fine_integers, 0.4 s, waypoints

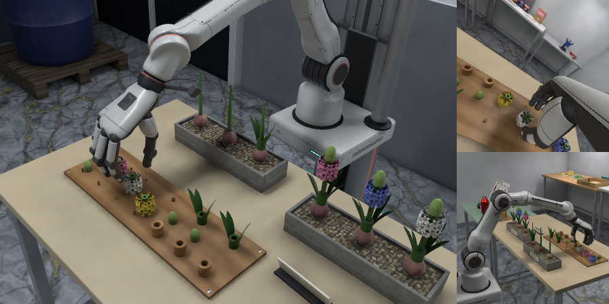R 774 11 79, -1 0 -100, 100 -1 -1, 56, tips 21 28 176, 30 105 178, 6 105 178, -18 106 173, -39 109 155. Base. Camera 1207 818 764, -55 -60 -58, -75 66 3
77360,1062,7892,-22290,-22107,137,5581,2143,2822,17640,2997,10517,17777,601,10550,17799,-1778,10580,17284,-3902,10864,15520,0,0,0

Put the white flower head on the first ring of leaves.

77492,1212,4892,-22296,-22111,111,5100,2155,3200,17641,2997,10417,17777,601,10312,17797,-1778,10379,17284,-3902,10664,15520,34,-1,-1
